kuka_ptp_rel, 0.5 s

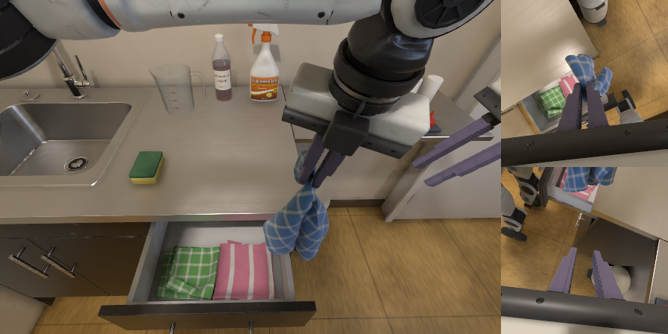R joints 71 75 -56 98 113 -90 101, 439 -325 1062, 7 50 -86, 97 18 18, 28. L joints 112 -6 -88 87 100 -95 -108, 391 -95 1103, 22 6 -97, -35 -93 -13, 9. Torso joints 401. Base. Head 0 46. Camera 151 0 1371, 70 0 -72, 0 -100 0

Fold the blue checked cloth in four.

L: PTP_REL {A1 3.72, A2 2.52, A3 -0.19, A4 3.06, A5 -2.98, A6 -4.47, A7 -12.90}
L: GRIP(6.2)
